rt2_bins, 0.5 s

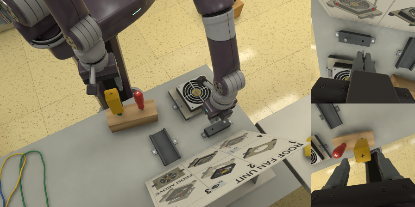R 269 -162 261, 0 0 -100, -49 -87 0, 64. L 533 59 107, 1 -1 -100, -30 -96 0, 8. Base. Camera 642 -280 821, -36 29 -88, 69 72 -5

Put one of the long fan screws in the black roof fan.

0 128 128 128 128 128 128 80 64 132 129 128 128 128 254 128 128 128
